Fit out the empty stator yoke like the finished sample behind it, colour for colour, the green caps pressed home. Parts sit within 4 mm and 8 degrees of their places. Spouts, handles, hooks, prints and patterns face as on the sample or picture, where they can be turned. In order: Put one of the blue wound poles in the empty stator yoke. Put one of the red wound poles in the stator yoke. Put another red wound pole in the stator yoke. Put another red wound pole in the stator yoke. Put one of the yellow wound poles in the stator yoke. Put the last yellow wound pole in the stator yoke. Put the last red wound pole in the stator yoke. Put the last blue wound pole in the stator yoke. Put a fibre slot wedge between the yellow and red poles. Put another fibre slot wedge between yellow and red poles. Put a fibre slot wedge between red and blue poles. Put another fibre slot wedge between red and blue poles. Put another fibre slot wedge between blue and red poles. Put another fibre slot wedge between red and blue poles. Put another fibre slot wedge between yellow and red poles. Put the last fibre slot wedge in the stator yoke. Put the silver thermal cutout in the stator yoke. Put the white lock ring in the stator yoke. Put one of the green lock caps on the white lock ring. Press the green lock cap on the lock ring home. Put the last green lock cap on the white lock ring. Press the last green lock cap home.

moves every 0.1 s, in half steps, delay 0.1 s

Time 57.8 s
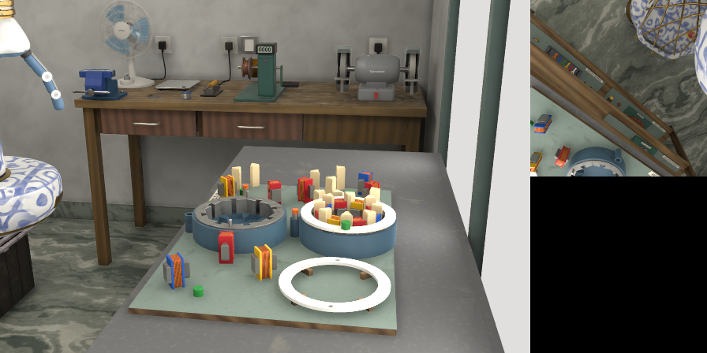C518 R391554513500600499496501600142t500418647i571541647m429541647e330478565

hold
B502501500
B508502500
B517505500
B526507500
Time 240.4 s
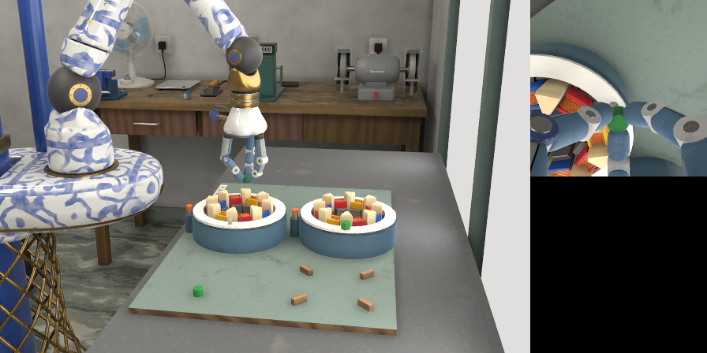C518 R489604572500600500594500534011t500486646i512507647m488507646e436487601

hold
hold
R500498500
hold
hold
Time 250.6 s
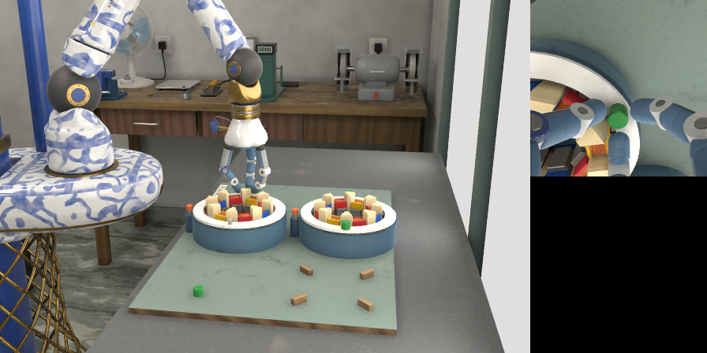C518 R489609571500600500594500535023t500481647i517509647m483510647e440488600

R497456485500502500500
R494438467499506502500e466482491
R486438437499514502500e471484482
R479450406502520501500e485490470
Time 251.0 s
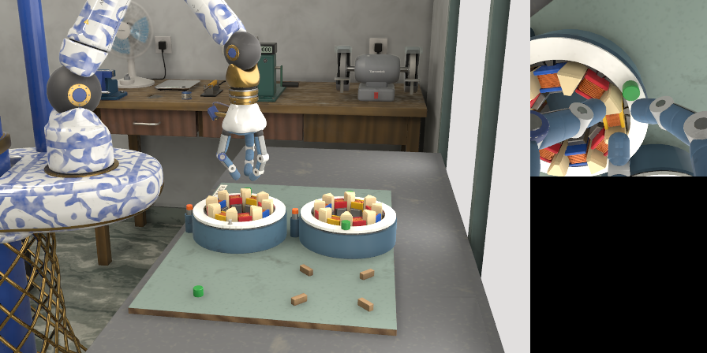C518 R488599566500600499595500532024t500480647i517510647m483510647e435485599

R475466385502522501500e506498464
R473484375500524500500e522508464
R473494375498524499500e534514461
R472500372497526500500
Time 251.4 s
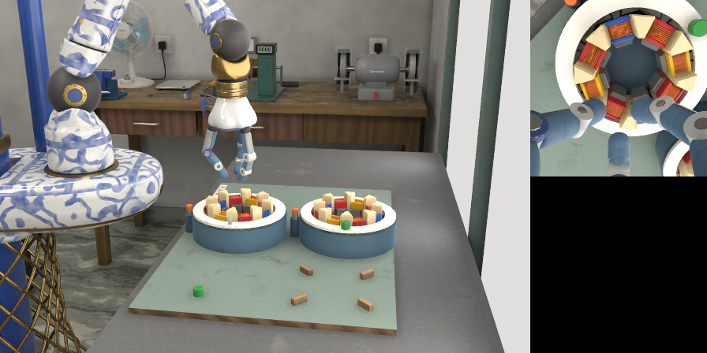C518 R482593542500600501599500515024t500480647i517510647m483510647e435485592

R473504375499526502500
R473508375500524500500
R473516375498524499500
R473528378497524500500
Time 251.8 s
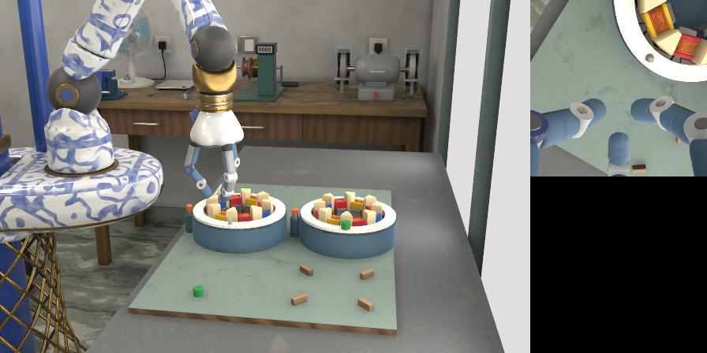C518 R476594516500600501600500497024t500480647i517510647m483510647e444490580

R474548386497522500500e546556424
R478568397498520499500e545564423
R483580419498516499500
R490584448498512499500
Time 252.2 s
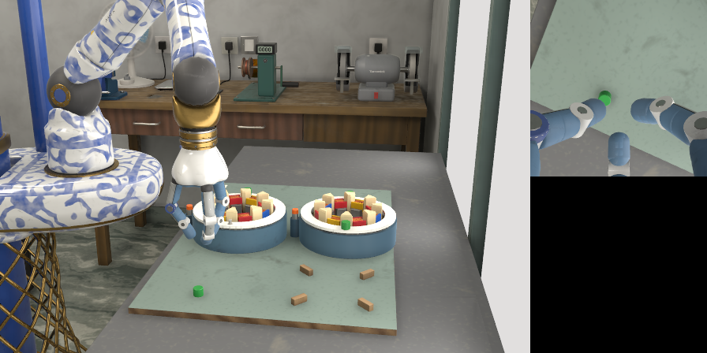C518 R471605493500600501598501481024t500480647i517510647m483510647e454502564

R493574474
R498554490
R500532497
hold
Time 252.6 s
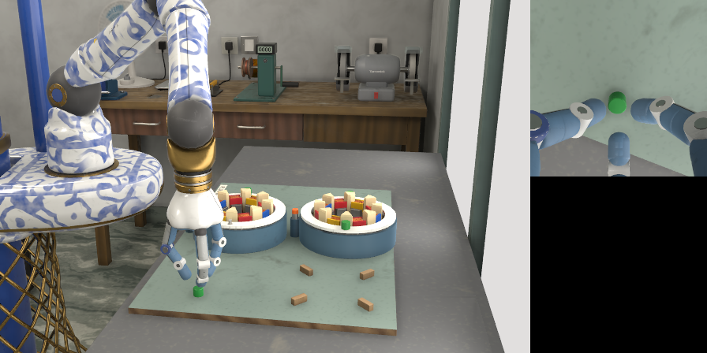C518 R470619487500600501598500478024t500480647i517510647m483510647e458511554

R502502501
hold
hold
R497508500
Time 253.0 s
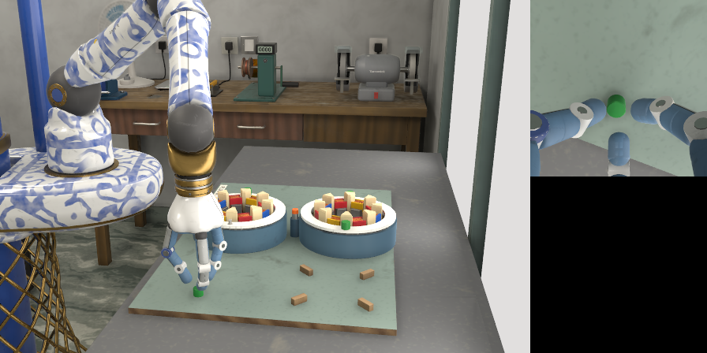C518 R470620487500600500598500478024t500480647i517510647m483510647e458512554

R497516500
R497520500
R498518499
R500510500
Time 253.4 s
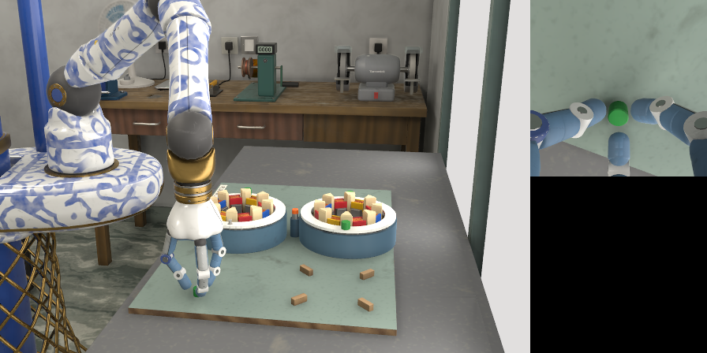C518 R469623487500600500598500478024t500480647i517510647m483510647e458513553

hold
hold
R500500500
Rt500503500i497498500m503498500
Rt500505500i495497500m505497500
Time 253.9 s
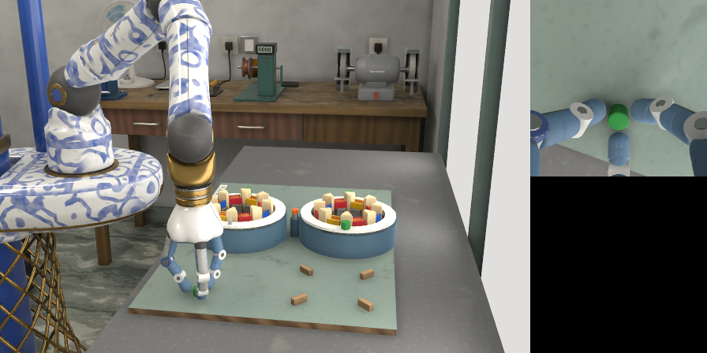C518 R470624487500600500598500478024t500480647i517510647m483510647e459513552

Rt500505500
Rt500505500i495497500m505497500
Rt500501500i499499500m505497500
Rt500502499i496497498m504498498
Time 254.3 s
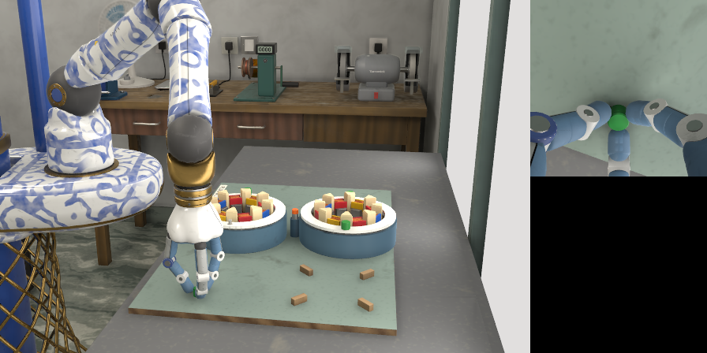C518 R470624487500600500598500478014t500485647i513508647m487508647e459513552

Rt500506497i491495495m508495495
Rt500510495i487493492m511493492
Rt500510495i487493492m511493493
Rt500510495
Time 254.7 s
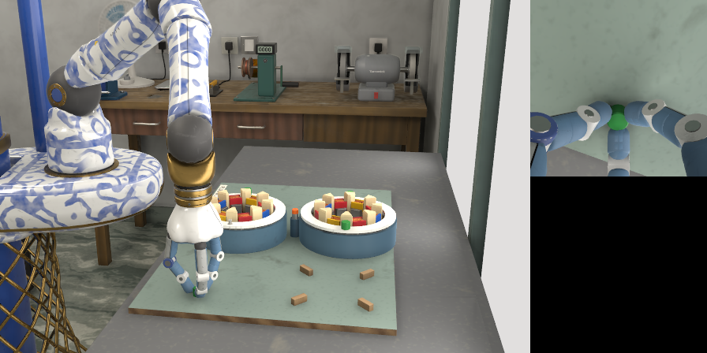C518 R470624487500600500598500478012t500485647i512507647m489506646e459513552

hold
hold
R500486500499502502500
R500470503
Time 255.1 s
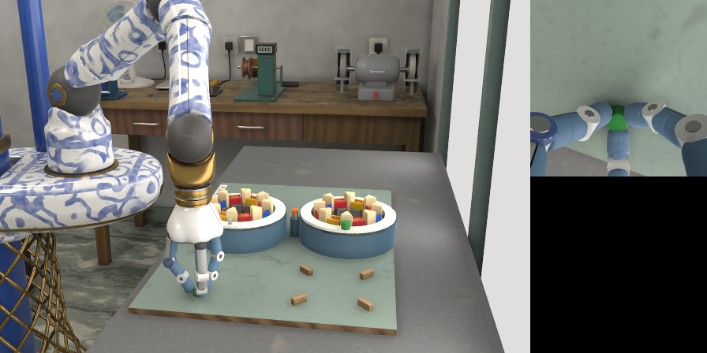C518 R470624487500600500598500478011t500486646i511507646m488506646e459513552

R502448510500502500500
R505430519500506500500e488464537
R513422544500514500500e489456558
R521428569500520500500i489492493e486454574
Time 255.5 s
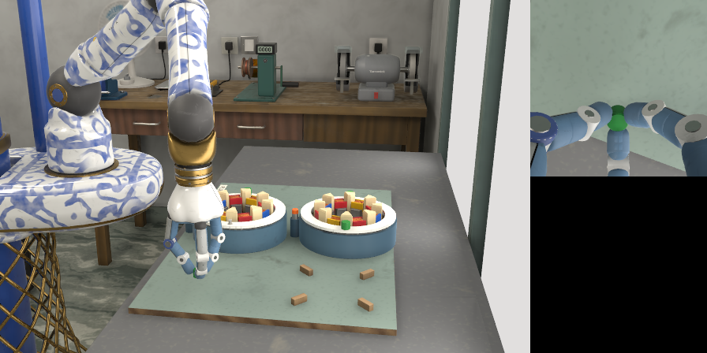C518 R470614489500600500597500475011t500486646i511507646m488506646e457508557

R528446590501528498500e487458582
R531470605503532500500
R533488612502534501500
R532498610502534501500
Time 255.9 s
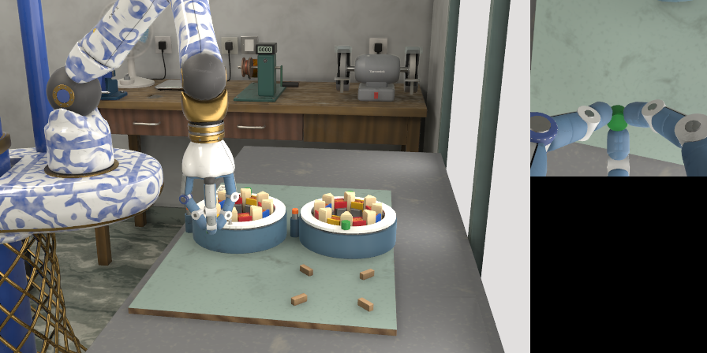C518 R476603507501600500591499458011t500486646i512507646m488506646e454499574

R527506597502530501500
R522512577502524501500
R517518549500516500500e506504533
R508520525501508498500e510508516
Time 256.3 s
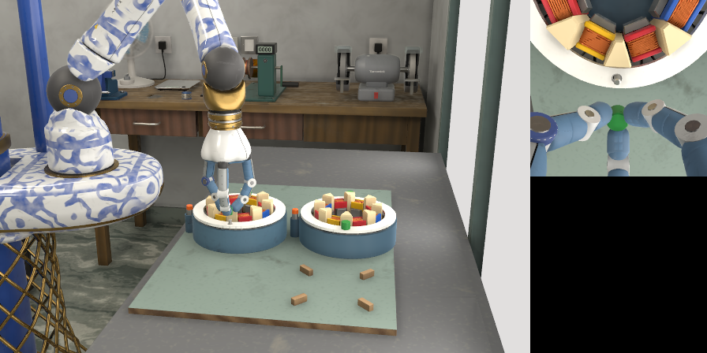C518 R481604527500600499579500439011t500486646i512506646m488506646e452496588

R502512510
hold
R500500500
hold
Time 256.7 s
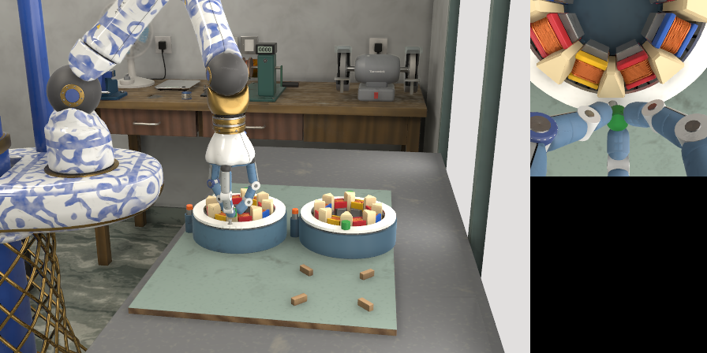C518 R483606530501600500577499436011t500486646i512506646m488506646e453497591

hold
hold
R497502500
R494504501502500501500
R494508501
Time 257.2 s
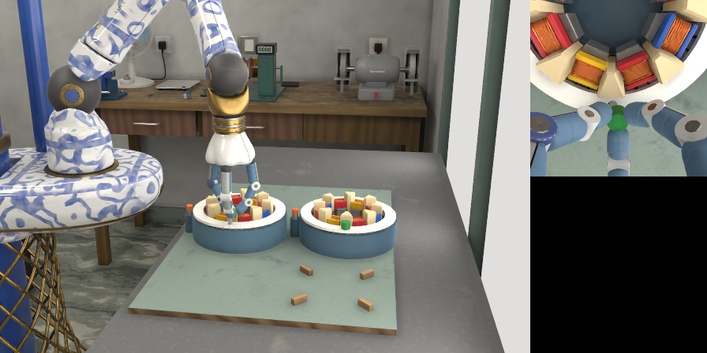C518 R482607530501600500577499436011t500486646i512506646m488506646e453497591

R497510500
R498510499
R500510500
R500510500
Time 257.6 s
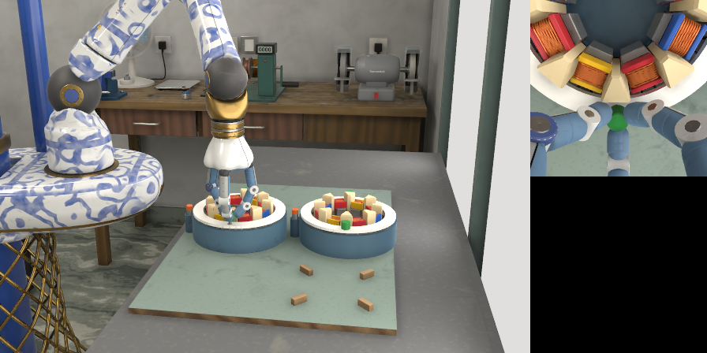C518 R482608530500600500577500436011t500486646i512506646m488506646e454498590

R500506500
Ri490492494m512494494
R500500500
hold
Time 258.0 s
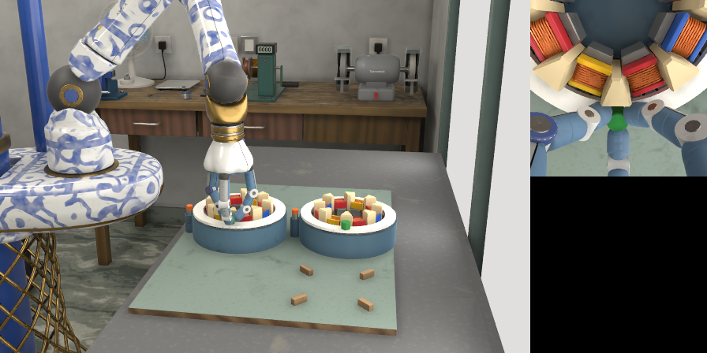C518 R482610530500600501577500436011t500485646i512506646m488506646e455498589

Rt500508496i492494495m508495495
Rt500503499i497498499m503498499
Rt500499500i500501500m499500500
Rt500499500i501501500m499501500
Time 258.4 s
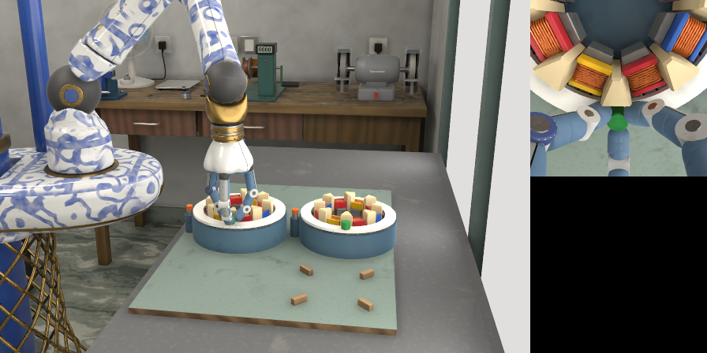C518 R482610530500600501577500436013t500485647i512507647m488507647e455498589

Rt500498500i502501500m499501500
Rt500498500m498501500
Rt500497500i502501500m498501500
Rt500499500i502501500m498501500
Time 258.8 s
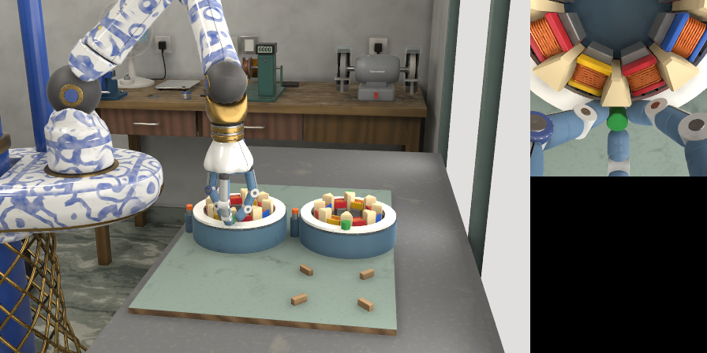C518 R482610530500600501577500436018t500482647i514508647m486508647e455498589

Rm498501500
hold
Ri501501500
R500494500
R500486500
R500482500
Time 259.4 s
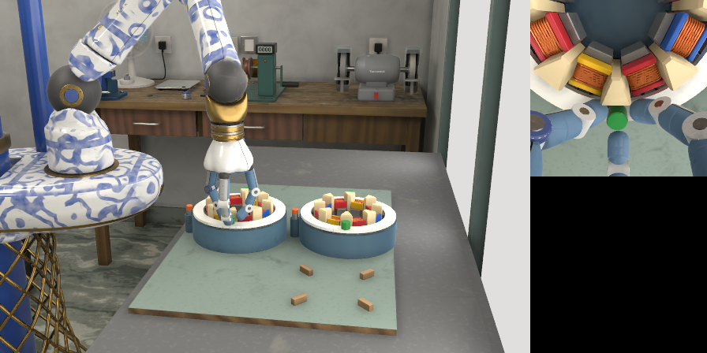C518 R482609530500600500577500436021t500482647i516509647m484509647e455498589

R500482500499498502500
R500488500
hold
hold
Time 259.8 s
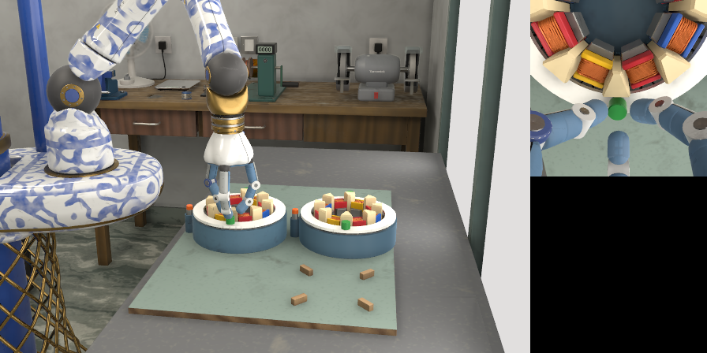C518 R482606530500600500578500437021t500482647i516510647m484509647e453497590

hold
Rt500505500i495497500m505497500
hold
Rt500505500i495497500m505497500
Rt500505500i495497500m505497500
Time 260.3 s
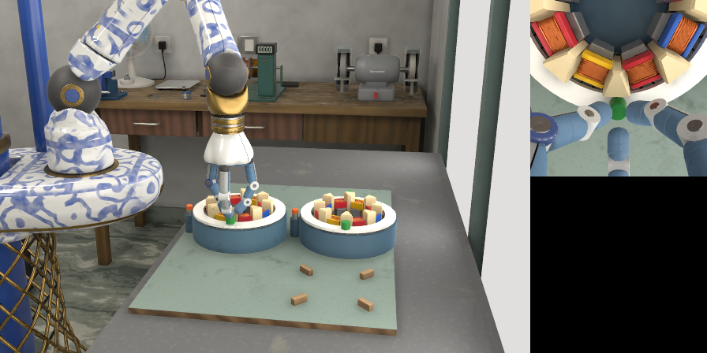C518 R482606530499600500578500437014t500485647i513508647m487507647e453497591

Rt500505500i495497500m505497500
Rt500505500i495497500m505497500
Rt500505500i494497500m506497500
Rt500502499i497498498m503498498
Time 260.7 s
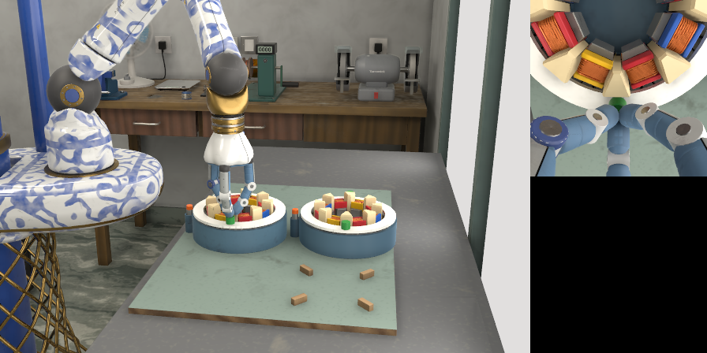C518 R482606530499600500578500437001t500492647i508504648m493504648e453497591

R500502500t500505497i493496496m507496496
R500506500t500506497m507496496
R500510500
R500512500t500505498
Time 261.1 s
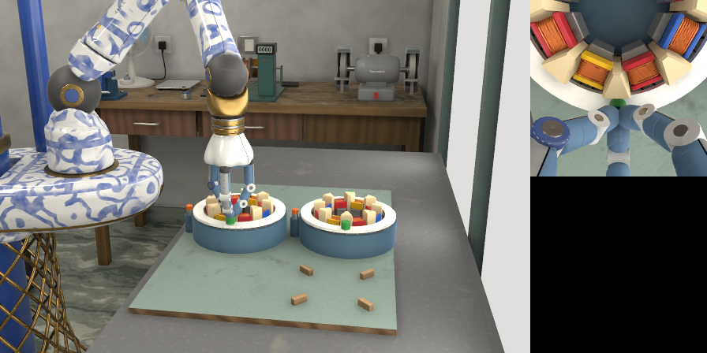C518 R482607530499600500578500437000t500493647i507504647m494503647e453497590

R500514500
R500520500t500507497i492496496m508496496
R500524500500500500500i491495495m509495495
R500526500
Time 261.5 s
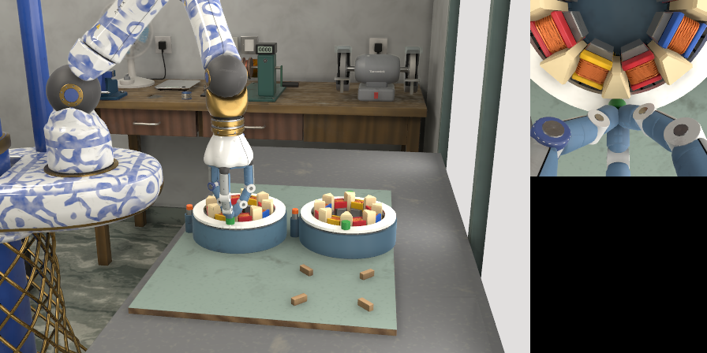C518 R482607530500600500578500437000t500492647i507503647m494503647e454497590

hold
hold
R500516500
R500508500
R500500500
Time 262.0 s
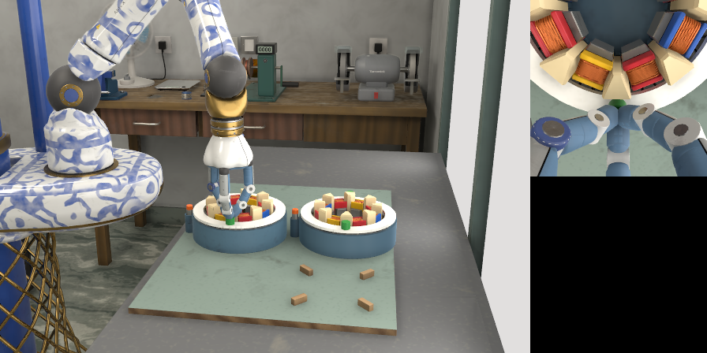C518 R482607530500600500578500437000t500492647i506503647m494503647e453497590

R500494500
hold
R500496500t500508496i490494494m510494494
Rt500509496i489494494m511494494
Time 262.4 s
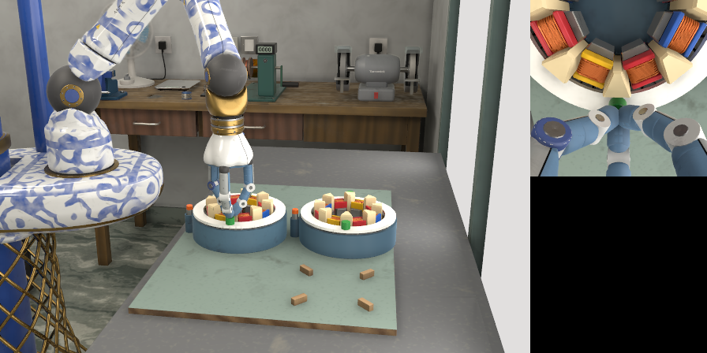C518 R481607530500600500578500437000t500493647i506503647m494503647e453497590

Rt500510495i488493493m512493493
hold
Rt500504497i493496495m507496495
Rt500495499i503501498m497501498
Rt500489499i509505499m490505499
Rt500489500i510506500m490506500
hold
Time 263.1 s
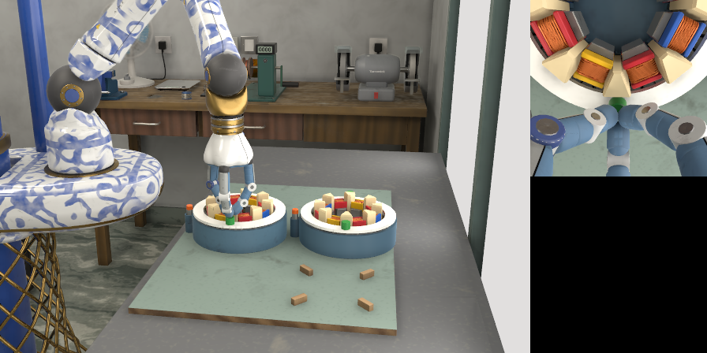C518 R481607530500600500578500437005t500488646i509505645m491505646e453496590

hold
hold
R500502500
R502512501
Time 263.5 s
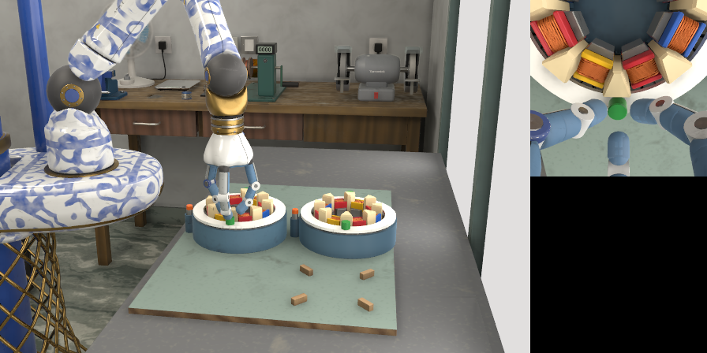C518 R481607530500600500578500437022t500481646i517510646m483510646e453496590

R502522501501502498500
R500518500
hold
hold
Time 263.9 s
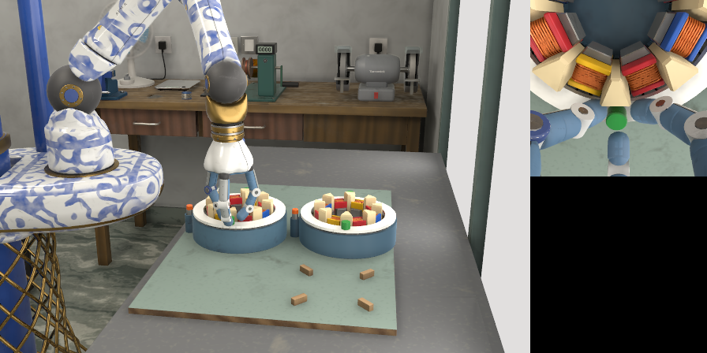C518 R482610530500600500577500436023t500481646i517510646m483510647e454498589

hold
Rt500505500i496498500m504498500
hold
Rt500505500i496498500m504498500
Rt500499500i496498500m504497500
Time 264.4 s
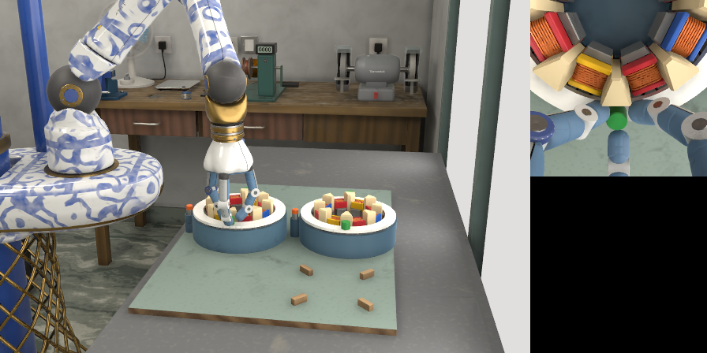C518 R482610530500600500577500436019t500483647i515509646m485509647e454498589

Ri496498500m504497500
Rt500503499i499499499m501499499
Rt500507497i496497497m505498496
Rt500510496i492495495m509495494
Rt500510495i490494494m511494494
Rt500510496
R500498500
R500496500
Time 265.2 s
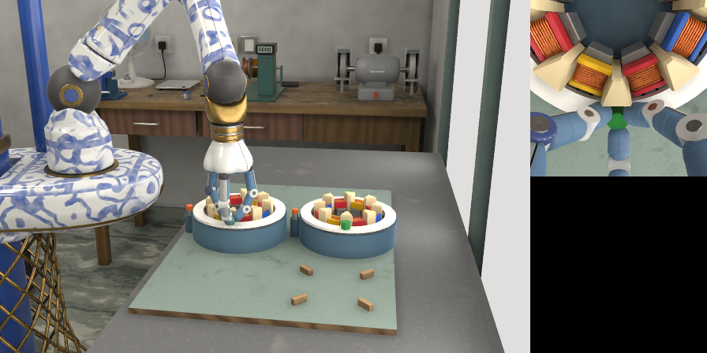C518 R482610530500600500577500436012t500485646i512506646m489507646e454498589

hold
R501496498
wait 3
Rt500505498i495497498m505497498
Rt500501500i499500500m500500501
Rt500499500i501500500m499500500
Rt500499499i501501499m499501499
Rt500498499i502501499m499501499
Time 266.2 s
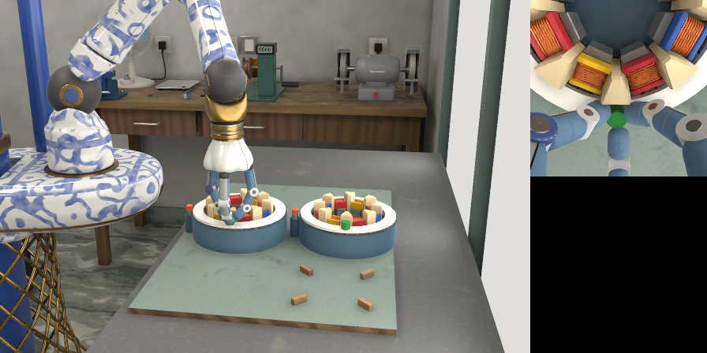C518 R482609530500600500577500436015t500483648i513507646m487507647e454497589

Ri503502500m498502500
Rt500498500i502501500m498501500
Rt500499500i501501501m498501500
R499498502i501501501m498501500
R499492502
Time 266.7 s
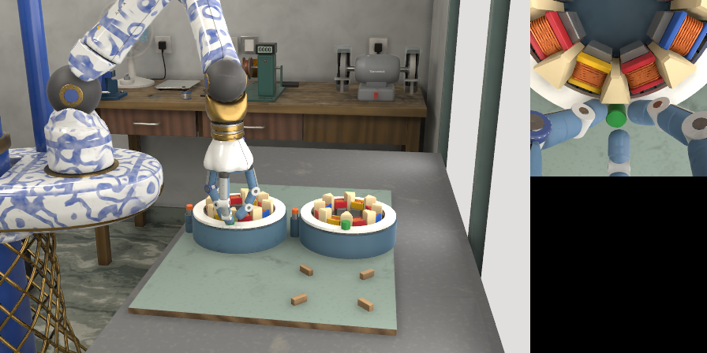C518 R482609530500600500577500436020t500481647i515508646m486509646e454497589

R500484500i501501500
R500480500
R500482500
hold
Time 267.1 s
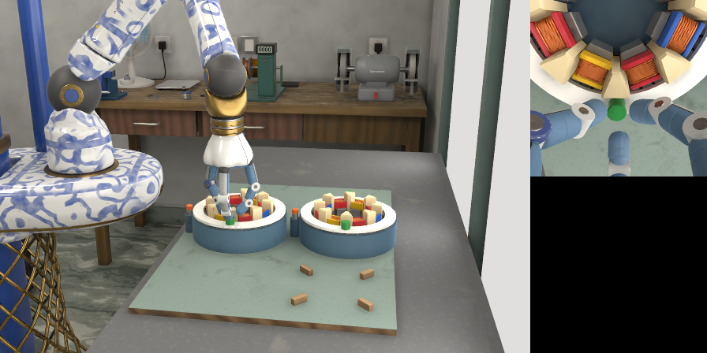C518 R482606530500600500577500436021t500481647i516509646m484510646e452496590

hold
hold
R502486501t500494500i505503500m495503500e498498509
R500470503t500489500i510506500m490505500e490492512
